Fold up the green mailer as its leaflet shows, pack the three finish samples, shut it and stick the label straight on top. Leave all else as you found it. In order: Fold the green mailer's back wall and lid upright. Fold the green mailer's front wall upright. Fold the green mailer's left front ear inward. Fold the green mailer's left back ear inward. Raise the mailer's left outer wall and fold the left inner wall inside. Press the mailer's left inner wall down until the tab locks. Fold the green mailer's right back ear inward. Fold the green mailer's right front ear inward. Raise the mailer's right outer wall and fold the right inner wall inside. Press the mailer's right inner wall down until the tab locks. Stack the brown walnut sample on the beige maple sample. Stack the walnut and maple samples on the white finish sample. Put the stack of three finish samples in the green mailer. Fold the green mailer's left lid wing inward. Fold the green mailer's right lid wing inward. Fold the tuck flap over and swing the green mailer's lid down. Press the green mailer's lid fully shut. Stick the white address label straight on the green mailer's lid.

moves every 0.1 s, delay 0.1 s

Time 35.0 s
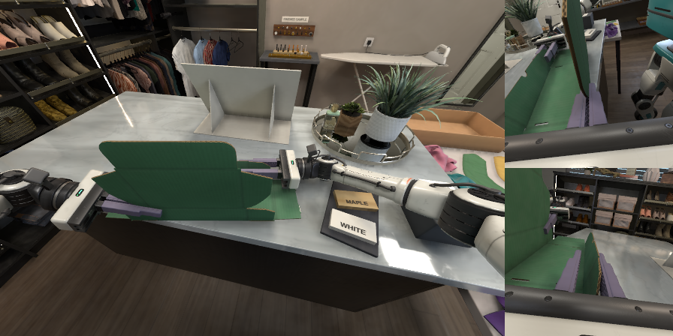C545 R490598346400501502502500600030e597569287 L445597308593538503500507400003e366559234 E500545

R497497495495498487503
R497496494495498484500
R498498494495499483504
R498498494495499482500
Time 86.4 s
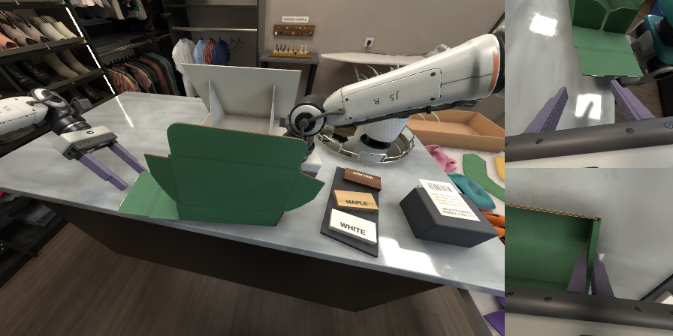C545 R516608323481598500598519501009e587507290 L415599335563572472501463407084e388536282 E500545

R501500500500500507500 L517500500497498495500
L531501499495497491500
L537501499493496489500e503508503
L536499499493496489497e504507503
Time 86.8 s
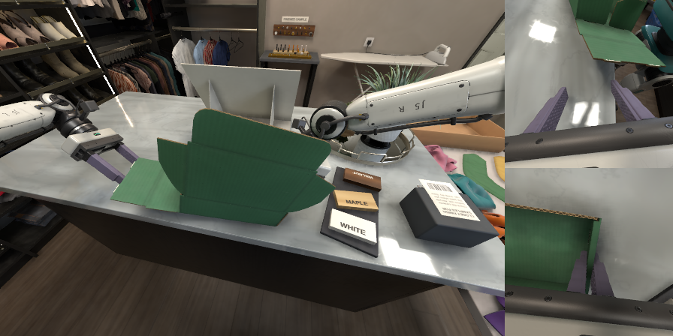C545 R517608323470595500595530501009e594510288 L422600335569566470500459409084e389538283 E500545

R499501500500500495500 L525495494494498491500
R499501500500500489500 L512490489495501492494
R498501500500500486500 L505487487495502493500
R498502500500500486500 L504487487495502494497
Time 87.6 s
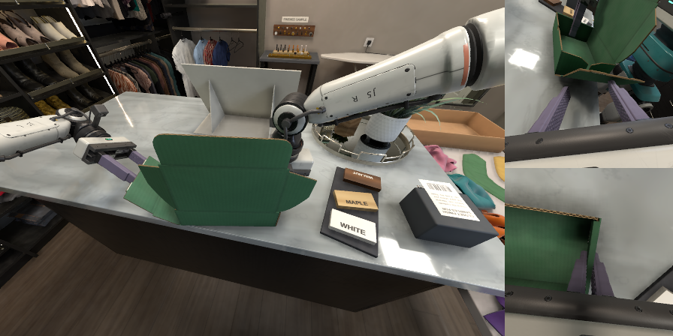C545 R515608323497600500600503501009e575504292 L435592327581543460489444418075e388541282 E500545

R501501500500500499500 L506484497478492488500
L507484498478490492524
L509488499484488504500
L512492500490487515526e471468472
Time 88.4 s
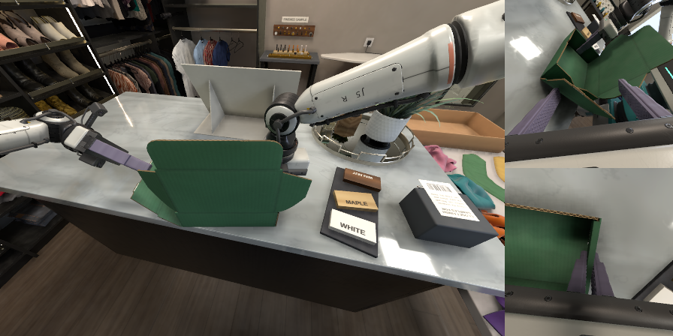C545 R515608323500600500600500501009e573504292 L443582324589538475521418446114e377534269 E500545

L502506475521507511500
L502506476521509508500
L501503484513506504500
hold
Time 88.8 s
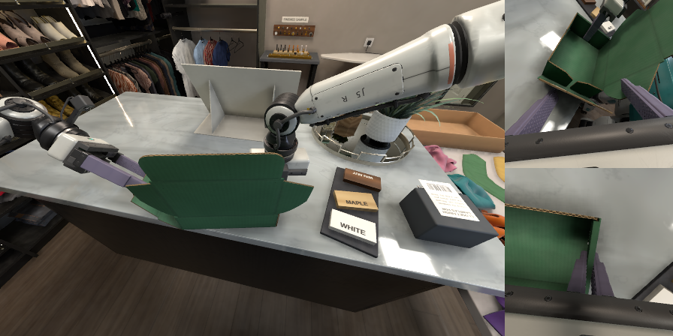C545 R515608323500600500600500503009e573504292 L444584315579559485530441425123e369531254 E500545

L500501499501501500500
hold
hold
L505496498499506495500
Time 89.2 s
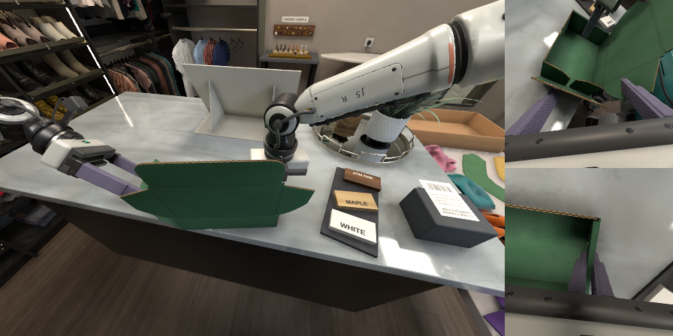C545 R515608323500600500600500502009e573503292 L444584314578561487529445422123e368531252 E500545

L509493497499512490500
L510493498500514488500
L510495500501515489497e514499527
L507497503501516491500
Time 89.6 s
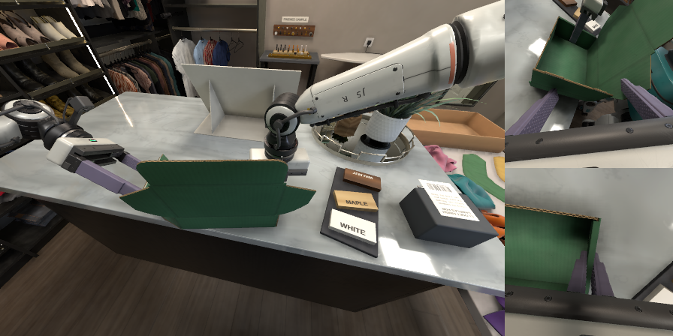C545 R515608323499600500600501502009e573503292 L447582313582552475512442419122e371532259 E500545

L504501508501516493485
L501507514502514495500
L499512519504511497472
L499516522506505499500
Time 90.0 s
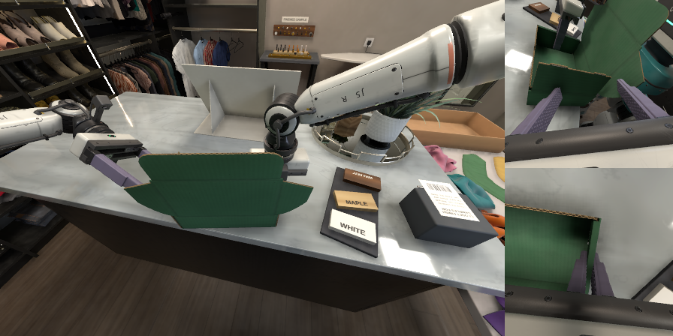C545 R516608323500600500600500501009e573503292 L449583316580543457487444418107e381534274 E500545

L501518523506499502490
L503518522503492504500
L504515520500487505506
L502511523500489507500
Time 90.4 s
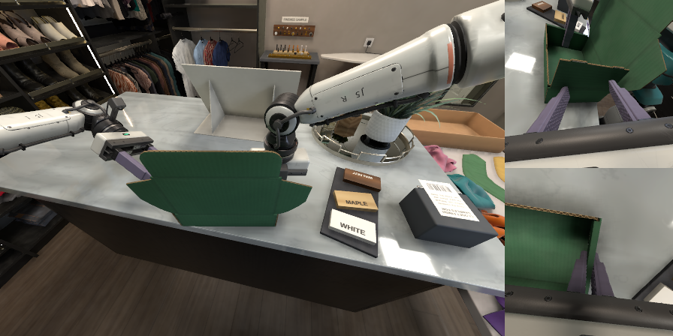C545 R516608323500600500600500500009e573503292 L449589326579547460487449415078e387537281 E500545

L500505525502494509500
L501501517502497507500
L500500506
hold
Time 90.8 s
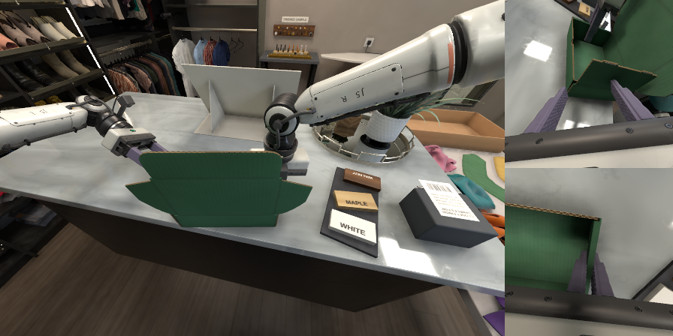C545 R515608323500600500600500501009e573503292 L450592334577556469501450413084e389536283 E500545

hold
hold
hold
L510498499501502501500e504495504
L520497499502503501500e507491506
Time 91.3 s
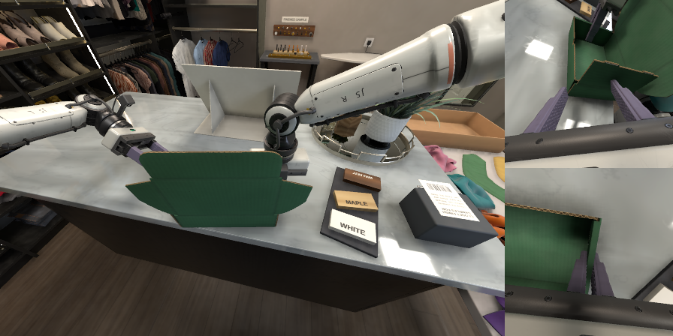C545 R515608323500600500600500501009e573503292 L450592334577556470502450413084e389536283 E500545

L525497500504503502500
L523500500506502503500
L520502499510502505500
L517504498513503508500
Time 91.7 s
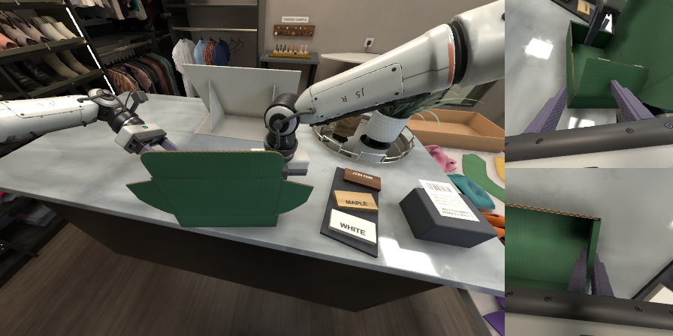C545 R516608323500600500600500501009e573503292 L459591334574560469499455411084e391532284 E500545

L514505497515503510500
L511506497515503512500
L506508497514502513500
L503509498512502514500
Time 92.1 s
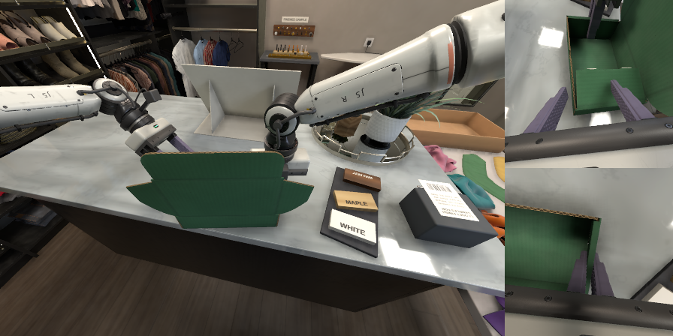C545 R516608323500600500600500502009e573503292 L464593333563575480499475403084e389525281 E500545

L500510499511502515500
L499510500509500516510
L495510501505494515500e507485500
L491511502502488513514e504493500
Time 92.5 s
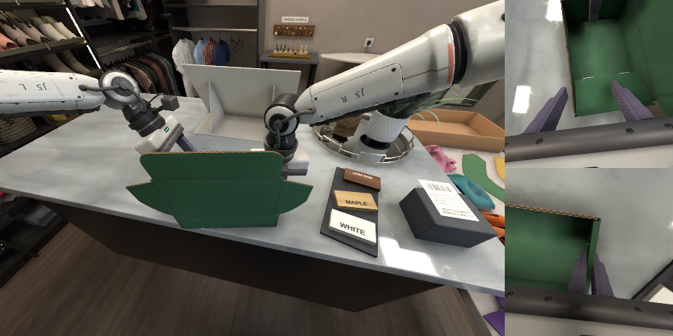C545 R516608323500600500600500501009e573504292 L465596332544590492501491400084e391516280 E500545

L489511502500484510500e502497500
L488510502498483509509e501501501
L488509502496483508500
L489508501495482506500e503500503
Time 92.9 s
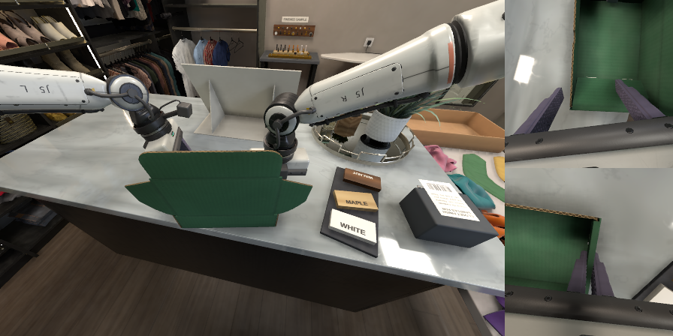C545 R515608323500600500600500501009e573503292 L462600333529596500524493403101e393514280 E500545

L489508500496482506500e502500502
L489508499496482506496e502501502
L491507497496482505500e501503502
L493506495497482505491e498504500
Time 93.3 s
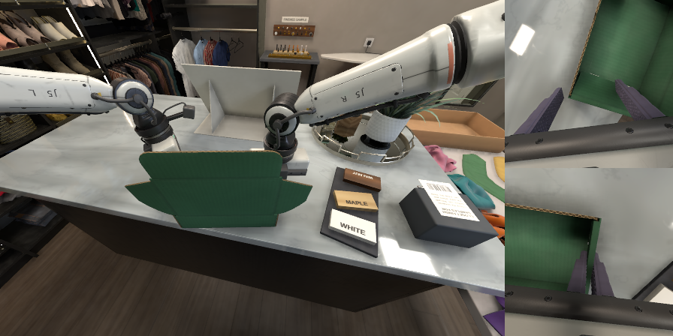C545 R515608323500600500600500501009e573503292 L458602333521598500550489414101e394514281 E500545

L493505494497481505500e499501500
L494504494497481505485
L494504494497482505500
L495504493497482505488e500503501
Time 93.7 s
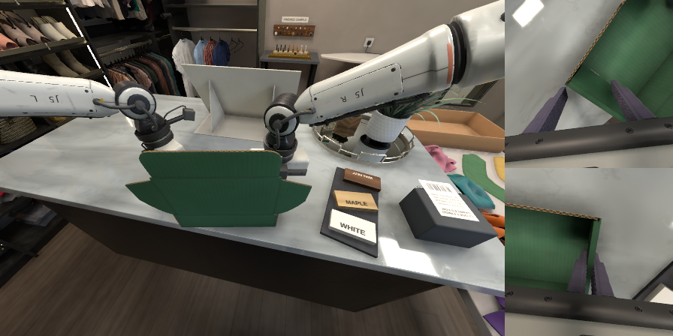C545 R515608323500600501600500500009e573503292 L455604330514599500573490432085e394514281 E500545

L498505492498481505500e501504502
L500504493499481504487e504497502
L501503492499482504500
L502503493498482504487
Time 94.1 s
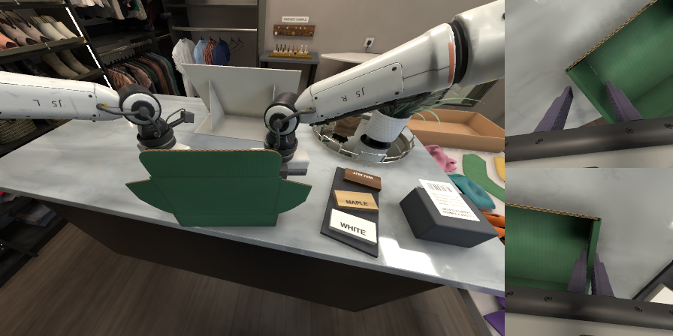C545 R515608323500600500600500500009e573503292 L455606327508600500589493456061e395514282 E500545

L502504493498481504500e505503505
L502506495499481504486e503506505
L503506495500481503500
L501507495500482503481
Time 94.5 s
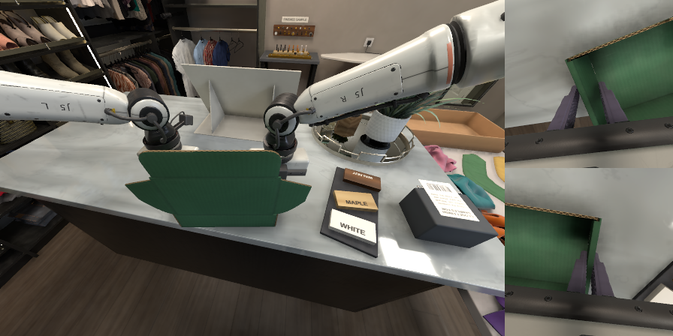C545 R515608323500600500600500500009e573503292 L456607324503600500598497483035e397513283 E500545

L498503497500489502500
L495502498499497502490
L496502499499500502490
L496502499500501502490
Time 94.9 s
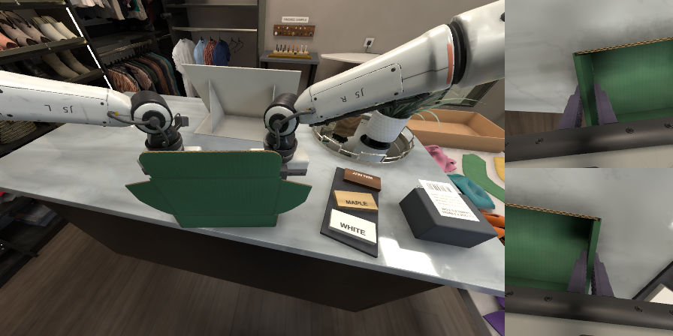C545 R515608323500600500600500501009e573504292 L456607323501600500600499501020e397513284 E500545

L498502500500501502491
L499502500500501502492
L501502500500501501495
L501502500500501501495
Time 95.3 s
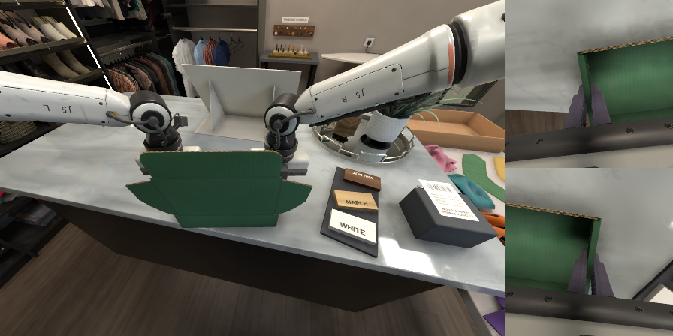C545 R516608323500600500600500501009e573503292 L455607323500600500600500501009e397513283 E500545

L501502500
hold
hold
R500501501500500500519 L501502500500501499508
hold
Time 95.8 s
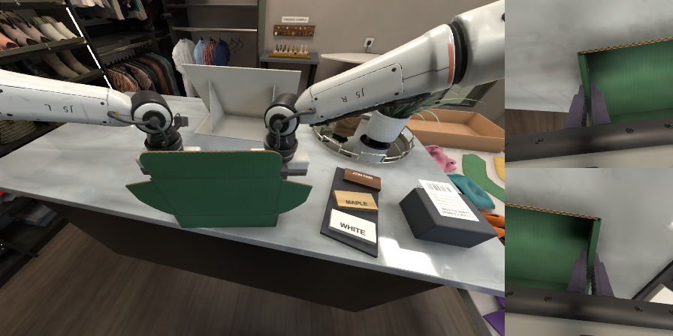C545 R515608323500600500600500501009e573503292 L455607323499600500600501501009e398512284 E500545

hold
hold
hold
hold
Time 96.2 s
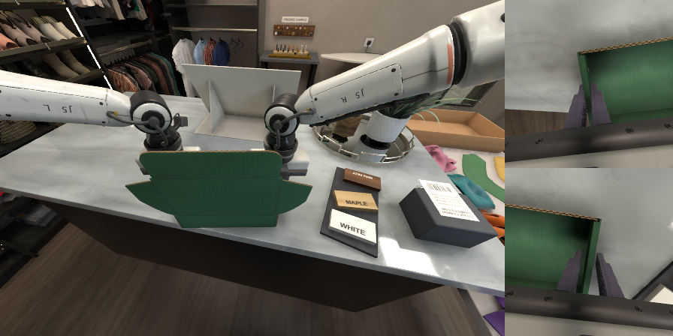C545 R515609323500600500600500501028e573504292 L455607323500600500600500501009e397513283 E500545

R500486500 L501503500
R499462500 L500504500
R496453502500495502496 L500504500500500500500
R490463505501485506500
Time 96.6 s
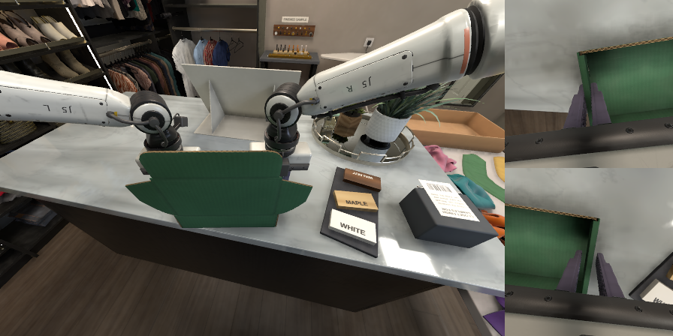C545 R515601323500600501600500501028e574500290 L455607323500600500600500501009e397513283 E500545

R486477508502478509494
R485488508502475510500e514509501
R484494508503473511500
R483496508503473512500
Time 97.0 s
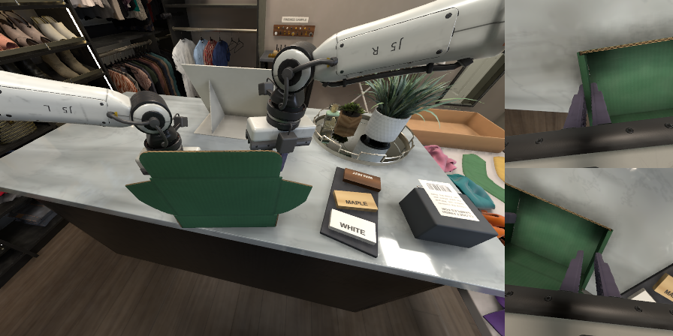C545 R510589326488599501595511530022e580500289 L455607323500600500600500501009e397513284 E500545

R484496507503473512496
R484496507503473511500
R484495507503474511500
R484496506503474511500
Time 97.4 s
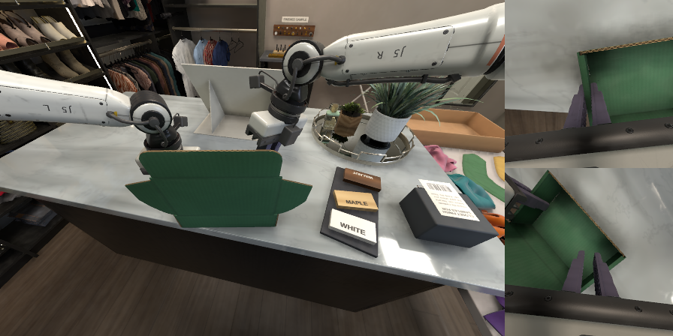C545 R503587329471596497571524566018e585509292 L455607323500600500600500501009e397513283 E500545

R484496506503473512496
R483497505504473513500
R481499504506474513500
R478500504507475514500
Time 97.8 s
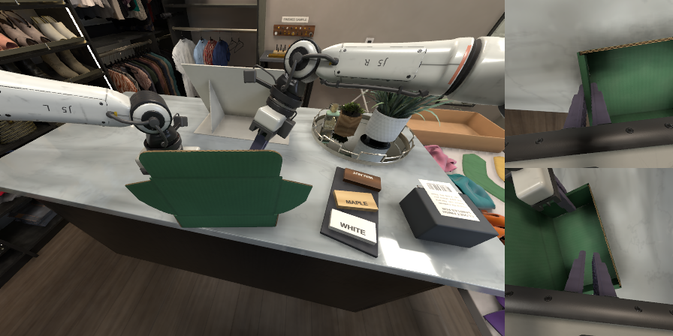C545 R496585331457589487534530589014e585520296 L455607323500600501600500501009e397513283 E500545

R476501503507476515496e490521507
R475502503508477516500
R474502502509478516500
R475503502509478516500
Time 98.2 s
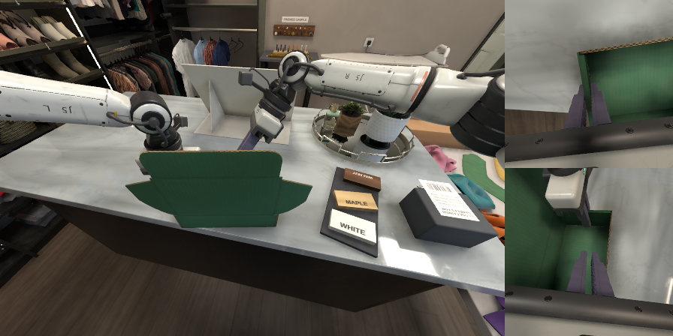C545 R486585333444580478493522597010e580530299 L455607323500600501600500501009e397513284 E500545

R471504502509478516500
R464505501508479515500
R455507500506484511503
R447509500503493505503
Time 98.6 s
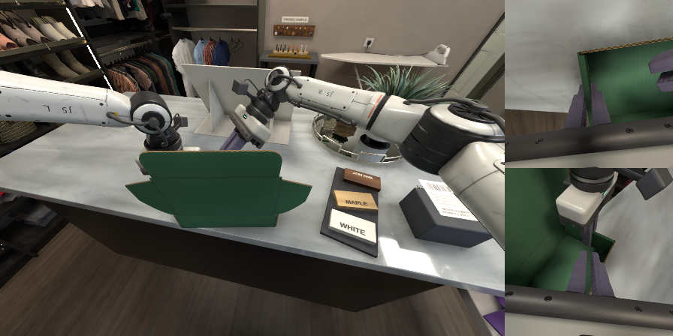C545 R472587333436569467458504591010e568541302 L455607323500600501600500501009e397513283 E500545

R456511500501499501503
R479511501501501500503
R496511502501501500495
R501509502
